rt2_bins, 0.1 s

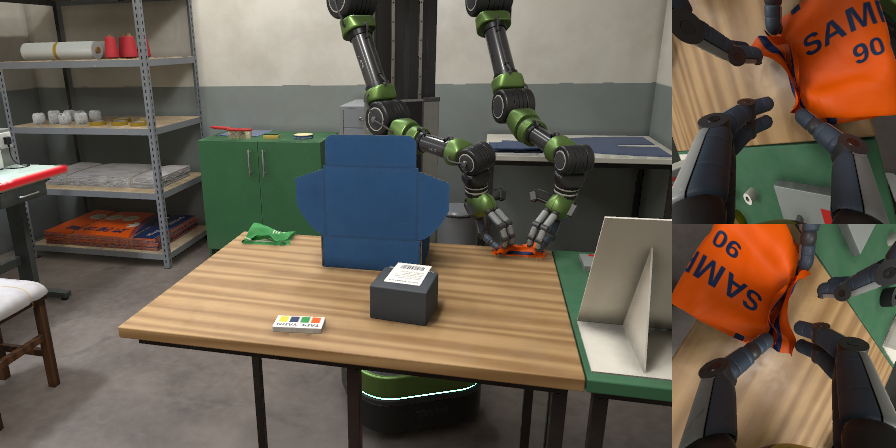R 571 59 835, 45 34 -82, 82 19 53, 23, tips 0 -21 145, 12 19 147, -12 20 146. L 610 142 835, 14 -54 -83, -53 66 -53, 24, tips 0 21 146, 12 -20 147, -12 -20 147. Base. Camera 1889 -639 1344, -94 18 -30, 20 98 -2

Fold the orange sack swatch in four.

0 132 126 128 128 128 128 202 128 128 128 128 128 128 128 128 128 131 126 128 128 128 128 202 128 128 128 128 128 128 128 128 128 128 128 128
